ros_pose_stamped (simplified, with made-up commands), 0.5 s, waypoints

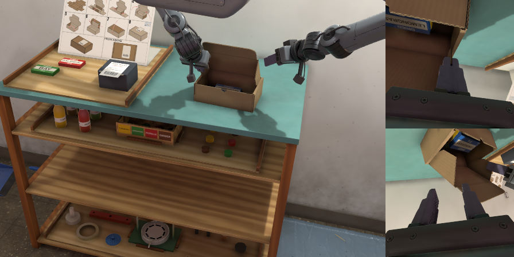R 387 -137 209, 47 67 -57, -75 64 13, 44. L 392 129 127, 72 4 -70, -7 100 -1, 2. Base. Camera -1023 -435 860, 77 32 -55, 40 -92 2
right_pose: {position: {x: 0.3873, y: -0.1375, z: 0.2086}, orientation: {x: -0.343, y: 0.818, z: 0.245, w: 0.392}}
right_gripper: {position: 0.0439}
left_pose: {position: {x: 0.3916, y: 0.1288, z: 0.1268}, orientation: {x: -0.034, y: 0.920, z: 0.010, w: 0.389}}
left_gripper: {position: 0.0019}
base: {forward: 0.0000, left: 0.0000, turn_left: 0.000}

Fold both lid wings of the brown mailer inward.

right_pose: {position: {x: 0.3908, y: -0.1207, z: 0.2146}, orientation: {x: -0.553, y: 0.586, z: 0.264, w: 0.530}}
left_pose: {position: {x: 0.3909, y: 0.1292, z: 0.1269}, orientation: {x: -0.034, y: 0.920, z: 0.008, w: 0.390}}
left_gripper: {position: 0.0000}
base: {forward: -0.0001, left: 0.0000, turn_left: 0.000}
